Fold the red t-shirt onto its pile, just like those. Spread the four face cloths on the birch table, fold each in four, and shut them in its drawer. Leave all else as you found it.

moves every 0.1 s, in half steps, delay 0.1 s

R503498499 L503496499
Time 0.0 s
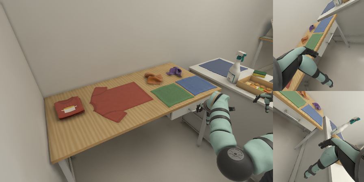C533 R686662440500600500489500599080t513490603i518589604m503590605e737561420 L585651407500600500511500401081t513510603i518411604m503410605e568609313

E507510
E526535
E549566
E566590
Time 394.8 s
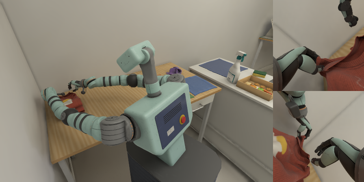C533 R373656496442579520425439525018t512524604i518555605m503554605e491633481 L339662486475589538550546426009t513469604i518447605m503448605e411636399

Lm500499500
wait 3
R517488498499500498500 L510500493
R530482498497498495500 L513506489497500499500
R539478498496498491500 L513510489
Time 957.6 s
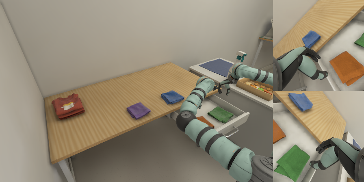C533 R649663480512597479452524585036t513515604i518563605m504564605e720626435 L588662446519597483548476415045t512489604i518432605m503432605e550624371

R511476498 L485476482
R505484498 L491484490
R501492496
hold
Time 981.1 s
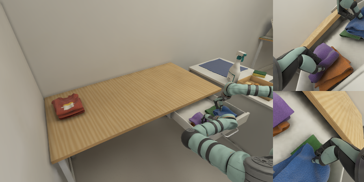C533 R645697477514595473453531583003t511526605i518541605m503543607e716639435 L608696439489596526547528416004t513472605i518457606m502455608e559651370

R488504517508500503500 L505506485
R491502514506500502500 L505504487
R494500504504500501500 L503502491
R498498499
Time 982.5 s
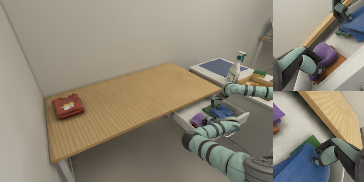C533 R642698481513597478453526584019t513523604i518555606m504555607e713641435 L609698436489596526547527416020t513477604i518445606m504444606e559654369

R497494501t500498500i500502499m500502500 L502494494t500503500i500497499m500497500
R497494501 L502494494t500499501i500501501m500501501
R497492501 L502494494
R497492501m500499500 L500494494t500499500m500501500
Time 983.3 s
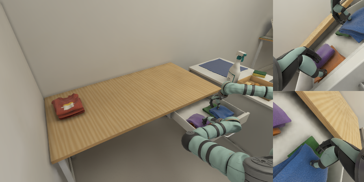C533 R642697483513597478453526584032t513517605i518562605m504562605e712640436 L610697434489596526547527416033t513483604i518438606m504438605e559654369

R499464496 L501466498498500499500e497484508
R502456494 L499458497e495478509
R501452496502500501500 L498454499497500497500e494480506
R500450494503500503500 L496450501495500496500e494478506
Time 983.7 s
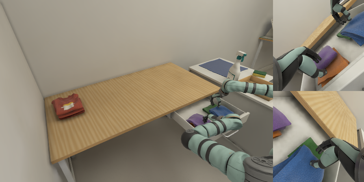C533 R642691482513597478453525584032t513517605i518562605m504562605e713638436 L610691434490596525547526416033t513483604i518438606m504438605e559651370

R505450493 L492448499495500496500e492476505
R509448488504500501500 L484444498491500495500e482474502
R514446484506500502500 L473442499490500492500e475470499
R519448481507500505500 L461442497489500490500
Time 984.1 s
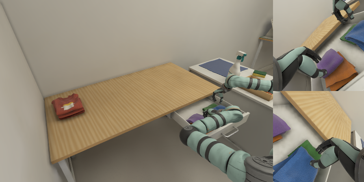C533 R643680481511597481452522585032t513517605i518562605m504562605e716632436 L608680435493598520548520415033t513483604i518438606m504438605e556646371

R523450478507498505500 L453442494487500489500
R523454478507500505500 L450448492485500488500
R520460480507500505500 L450454491487500489500
R518468479507500505500 L451460489488500491500
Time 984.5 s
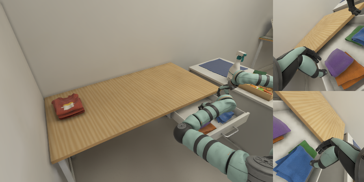C533 R647670477507599486451516586032t513517605i518562605m504562605e724626433 L599668434502600510549507413033t513483604i518438606m504438605e548639368

R518472479508500503500 L450466484488500491500
R515474482508500503500 L449468482488500491500
R515476482507500505500 L447472481488500493500
R515480482505500504500 L448476479489500494500
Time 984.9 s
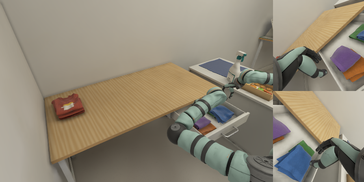C533 R651664474504600492451509587032t513517605i518562605m504562605e731622430 L588661431509600501549496413033t513483604i518438606m504438605e539634363

R512482483505500504500 L451478478491500495500
R512486483506500502500 L451482478491500495500
R512490485506500502500 L452486479493498495500
R509492486506500502500 L458490481495498496500
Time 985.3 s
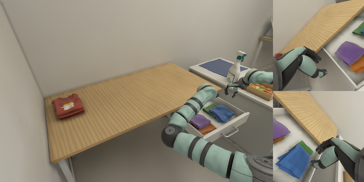C533 R654661470502600497451504587032t513517605i518562605m504562605e736618426 L577657426514599493549487414033t513483604i518438606m504438605e532631357

R507494488503500503500 L466492483494500498500
L481494489
L495498496498500499500
hold
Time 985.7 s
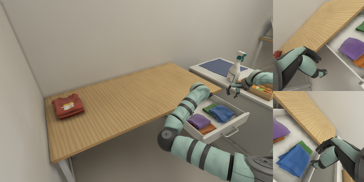C533 R656660469500600500451500587032t513517605i518562605m504562605e739616424 L570655423516598490549483414033t513483604i518438606m504438605e528629352

hold
B500501500
L499496496 B496508500
B490520500
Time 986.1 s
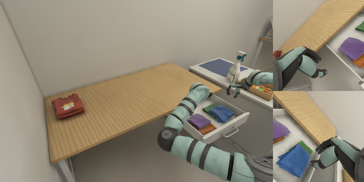C533 R656660469500600499451500587032t513517605i518562605m504562605e738616424 L570655423516598489549482414033t513483604i518438606m504438605e528629352

R495492490503500499500 B484533500
B480543500
B477548500
B477548500
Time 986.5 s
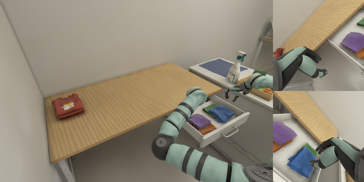C533 R647660456500600500451500587032t513517605i518562605m504562605e730616412 L561655411516598489549483414033t513483604i518438606m504438605e519629339

B480542501
B485532501
B491519500
hold
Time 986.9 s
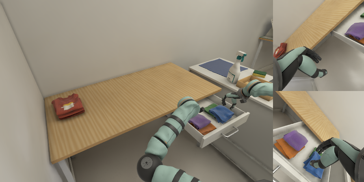C533 R634660439500600500451500587032t513517605i518562605m504562605e718617396 L548655393516598490549483414033t513483604i518438606m504438605e508629323

hold
hold
hold
hold
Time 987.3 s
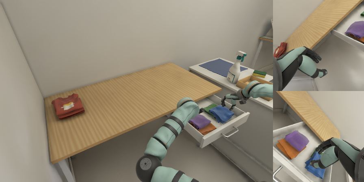C533 R634661439500600500451500587032t513517605i518562605m504562605e717617394 L548656393516598489549482415033t513483604i518438606m504438605e507630321

hold
hold
hold
hold
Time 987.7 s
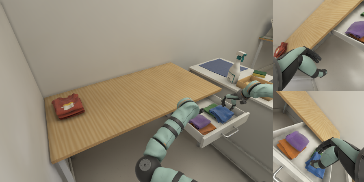C533 R634660438500600500451500587032t513517605i518562605m504562605e717616394 L548655392516598489549483414033t513483604i518438606m504438605e507629321

hold
R509502488504498501500
R518510479509496505500
R526514475512496507500
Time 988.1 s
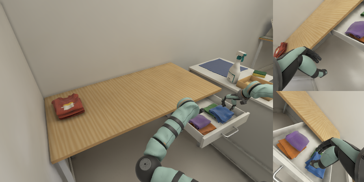C533 R635661437499600501450499587032t513517605i518562605m504562605e718616393 L548655393516598489549483414033t513483604i518438606m504438605e507629321

R527516473512496507500
R527520472512496507500
R527522472514496509500
R528524470516496510500
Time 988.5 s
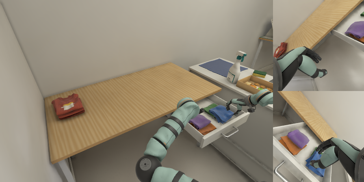C533 R640666432494599510448488585032t513517605i518562605m504562605e725610385 L548655393516598489549483414033t513483604i518438606m504438605e507629321

R528526470516496510500
R524528470516498510500
R521530471517498511500
R518532473519500511500
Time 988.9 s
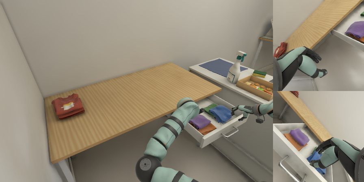C533 R646672427486597522447474581032t513517605i518562605m504562605e729603379 L548655393516598489549483414033t513483604i518438606m504438605e507629321

R515532471521502512500
R515532471522504514500
R514534473522504514500
R511534474521504514500
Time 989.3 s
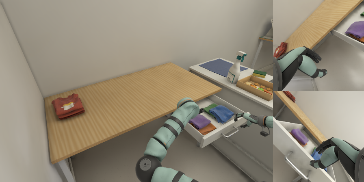C533 R650680421477590537452457576032t513517605i518562605m504562605e730606378 L548655393516598489549483414033t513483604i518438606m504438605e507629321

R510534478521506512500
R509534482519506511500
R507536486516504508500
R503534492512502507500
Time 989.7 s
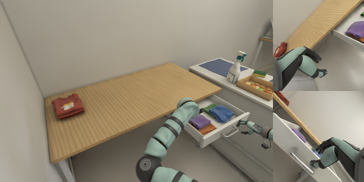C533 R652688417470581551460441570032t513517605i518562605m504562605e733621378 L548655393516598489549483414033t513483604i518438606m504438605e507629321

R498534499509500505500
R492532510508500503500e493550502
R486532521e487546508
R485528524502500501500
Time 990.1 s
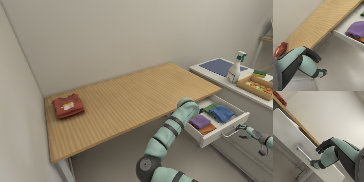C533 R651696418468575558463434565032t513517605i518562605m504562605e734634376 L548655393516598489549483414033t513483604i518438606m504438605e507630321

R486524521
R490520516
R491514512
R495508507
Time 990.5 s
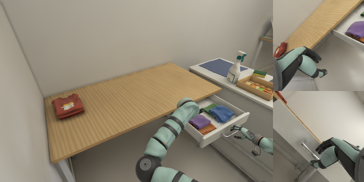C533 R648703423467574558463433565032t513517605i518562605m504562605e731642377 L548655393516598489549483414033t513483604i518438606m504438605e507630321

hold
R499496497
hold
Rt500504500i500498500m500497500
Rt500506500i500496500m500495500
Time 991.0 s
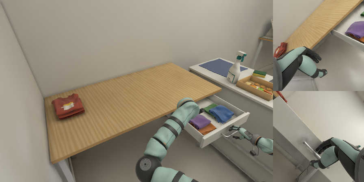C533 R648704424467575558463433565032t513517605i518562605m504562605e731643377 L548655393516598489549483414033t513483604i518438606m504438605e507629321

Ri500496500m500495500
Rt500505500i500496500m500495500
Rt500505500i500496500m500495500
Ri500496500m500495500
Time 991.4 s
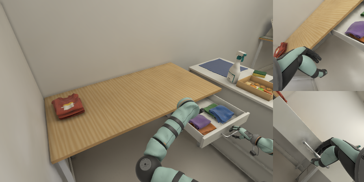C533 R648704424467575558463433565021t513523605i518557605m504556605e731643377 L548655393516598489549483415033t513483604i518438606m504438605e507630321

Rt500505500i500496500m500495500
Rt500505500i500495500m500495500
Rt500505500i500495500m500495500
Rt500505500i500495500m500495500
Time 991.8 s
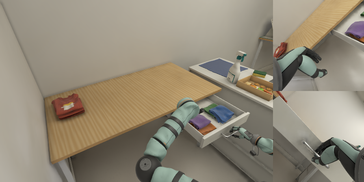C533 R648704424467575558463433565010t513528605i518552605m504550605e731643377 L548655393516598489549483414033t513483604i518438606m504438605e507630321

Rt500501500i500495500m500495500
Ri500495500m500499499
Ri500495500m500500499
Rt501509497i500496498m500496498
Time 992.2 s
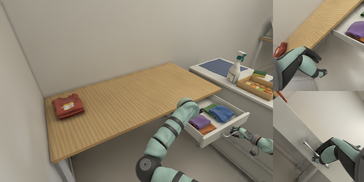C533 R648704424467575558463433565006t513529605i518548606m504547606e731643377 L548655393516598489549483414033t513483604i518438606m504438605e507629321

Rt502522491i499489494m500491496
Rt504532483i499482490m501487494
Rt504534481i499480489m501487493
Rt504531483
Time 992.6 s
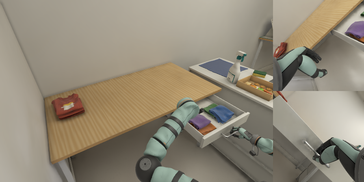C533 R648705424467575558463434565000t513534603i517545604m505544605e730644377 L548656393516598489549482415033t513483604i518438606m504438605e507630321

Rm498490495
R502486494502500501500
hold
hold
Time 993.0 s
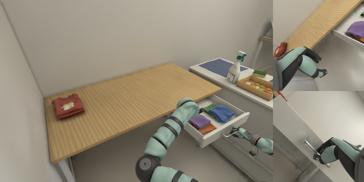C533 R647705424467575558463434565000t513535603i517545604m501542604e730644377 L548656393516598489549482415033t513483604i518438606m504438605e507629321

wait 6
R499486497
R497486503
R494486511
R490486516
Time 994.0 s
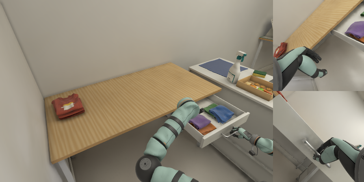C533 R647705425467575558463434565000t513534604i517542603m502540603e730644377 L548655393516598489549483414033t513483604i518438606m504438605e507629321

R486486521
R485486524500500500500t505531482i500488493m501497498
R482486527499500497500
R482488527497500497500m501498498
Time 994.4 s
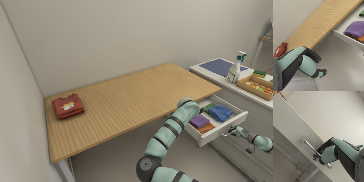C533 R645706429467575557463434565000t512533604i517539602m503537602e729646378 L548655393516598489549483414033t513483604i518438606m504438605e507629321

R482488527
R481488529
R480488531
R480488531m501497498
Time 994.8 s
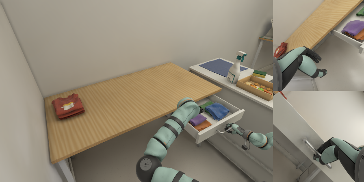C533 R642706434468576556463435566000t512534603i517539602m504537601e726647381 L548655393516598489549483414033t513483604i518438606m504438605e507630321

R480488533
R480488533
R480488533
R477488534
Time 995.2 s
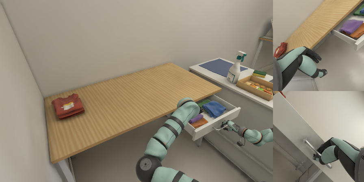C533 R638706441468576556463435566000t513534603i517539602m505538602e723649383 L548655393516598489549483414033t513483604i518438606m504438605e507630321

R476488536
R476490536
R477490534
R477490534
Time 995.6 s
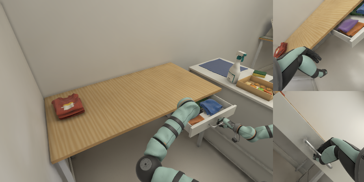C533 R634706448468576556463435566000t513534603i517539602m505538602e719651386 L548655393516598489549483414033t513483604i518438606m504438605e507630321

R481490529
hold
R503496492
hold
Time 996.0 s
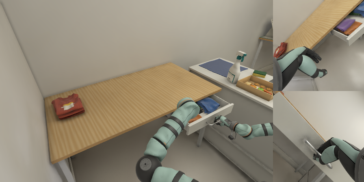C533 R632706452468576556463435566000t513534603i517539602m505538602e716653388 L548655393516598489549483415033t513483604i518438606m504438605e507630321

Ri499487493
Ri499486492
Ri499486492
R498492499t504528484
R494492504
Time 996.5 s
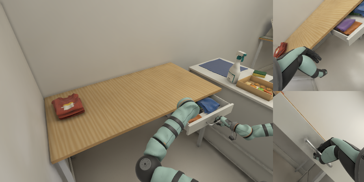C533 R632707451468576556463435566000t513537603i518541603m506539602e716653387 L548656393516598489549482415033t513483604i518438606m504438605e507629321

R492492510
R488492517
R486492522
R484492526
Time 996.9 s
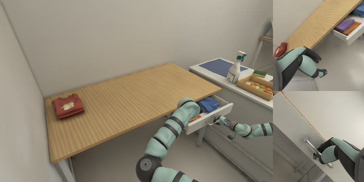C533 R631706453468576556463435566000t513536603i518540602m506538602e715654388 L548655392516598489549483414033t513483604i518438606m504438605e507629321

R484490526502500501500
R489490517
hold
hold
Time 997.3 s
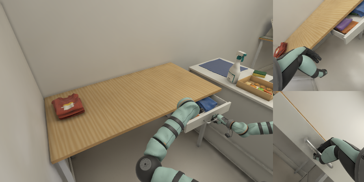C533 R629707457467576557463434566000t513536603i518540602m506538602e712655389 L548655393516598489549483414033t513483604i518438606m504438605e507630321

R499496497t504528483m498496498
Ri499488493
Rt504527483
Rt505525484m500497498
Ri500488493
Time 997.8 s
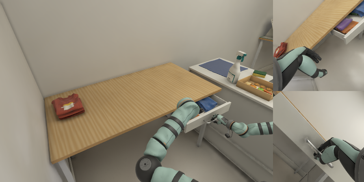C533 R629707457467575557463434566000t511538602i517541603m503538602e712655389 L548655393516598489549483415033t513483604i518438606m504438605e507630321

hold
R499492502i500487492
R498492506t505525484i501486492m501496498
R495492507t506526485
R495490509i500486493
R497490509
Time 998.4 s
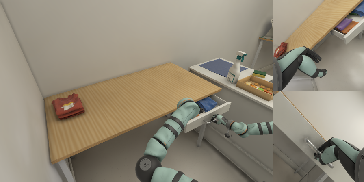C533 R629707457467576557463434566000t511537602i516541602m503538601e712656389 L548655393516598489549483414033t513483604i518438606m504438605e507629321

R494490511
R494490511t505526486i500489494m501498499
R494488511502500501500t504519491i501494497m501500501
R495486509t503511495i501499500m500503502
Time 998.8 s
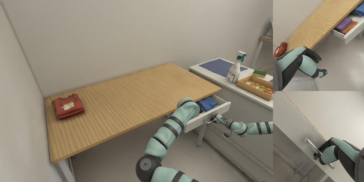C533 R628707458467575557463434566000t511536602i517539602m503538601e711656389 L548656393516598489549482415033t513483604i518438606m504438605e507630321

R499494496t501503499i501505502m500505503
Rt500499500i500508503m499506503
hold
Rm500502501
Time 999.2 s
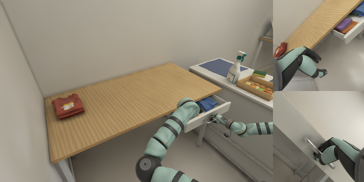C533 R628707459467575558463433565000t512535603i519544604m503542604e711657389 L548655393516598489549483415033t513483604i518438606m504438605e507629321

Rt501501500i500501500
Rt501502500i499499500
hold
R497496503t501501501m500501500
R495496509t501498501i500502500m500503500
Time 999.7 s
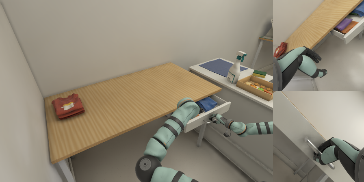C533 R628707459467575557463434565000t512534603i518547605m503544605e711656389 L548656393516598489549483415033t513483604i518438606m504438605e507629321

R491494512t500495501i500504500m500505500
R490494516m500507501
R488496521t500499500m500510503
R485496524t501500500m500513505
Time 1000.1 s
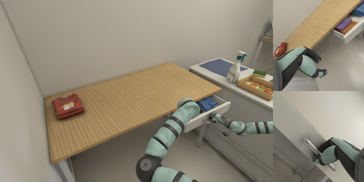C533 R627707460467575558463434565002t512528605i518546604m504540601e709657390 L548655392516598489549483414033t513483604i518438606m504438605e507630321

R485494524i500505501m500515505
R485494524i500505502m500517506
R482494526t500501500m500518506
R482492527i500504502m500519506
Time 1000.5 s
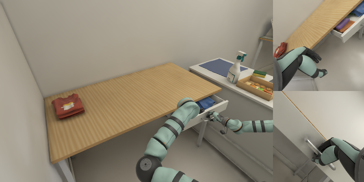C533 R625707465467575557463434565004t513528605i518548605m504542602e706658392 L548655393516598489549483414033t513483604i518438606m504438605e507630321

R482492527i500504501m500519506e470498517
R482492527m500519506e469498516
R482490527m500520506e469500514
R482490527m500520505e467502514
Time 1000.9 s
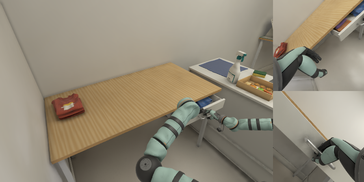C533 R621707471467575557463434565006t513529605i518550606m504545604e701658394 L548655393516598489549483414033t513483604i518438606m504438605e507629321

R481492529m500520505e467502514
R482492527i500501500m500520505
R484490526i500498499m500520504
R484490526
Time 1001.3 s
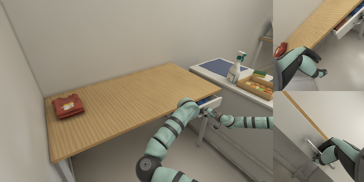C533 R618707476467575557463434565009t513529605i518552606m504548605e696659396 L548655393516598489549483414033t513483604i518438606m504438605e507630321

R484490526m499520504
R485490524i500499500
R486492522
R488492521503500499500
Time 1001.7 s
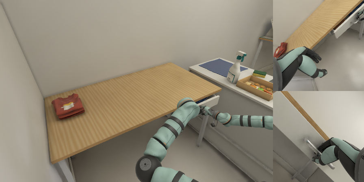C533 R615707481467575557463434565008t513529605i518550605m504550605e691659398 L548655393516598489549483414033t513483604i518438606m504438605e507629321

R489492517
R490492516
R493490512
Rm499517504
